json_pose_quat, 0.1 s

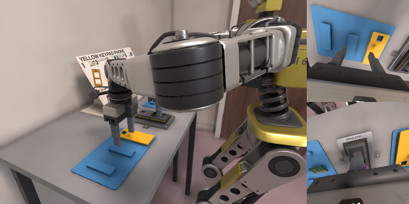R 370 90 33, 0 0 -100, 7 100 0, 0. L 415 299 52, 0 0 -100, -9 -100 0, 66. Base. Camera 157 700 362, 33 -86 -39, -93 -35 -2
{"right": {"position": [0.370, 0.090, 0.033], "rotation": [0.001, 0.035, 0.999, 0.002], "gripper": 0.000}, "left": {"position": [0.415, 0.299, 0.052], "rotation": [0.002, 0.999, -0.043, 0.001], "gripper": 0.066}, "base": [0.000, 0.000, 0.000]}

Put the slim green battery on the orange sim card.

{"right": {"position": [0.370, 0.089, 0.040], "rotation": [-0.001, 0.035, 0.999, -0.002], "gripper": 0.027}}
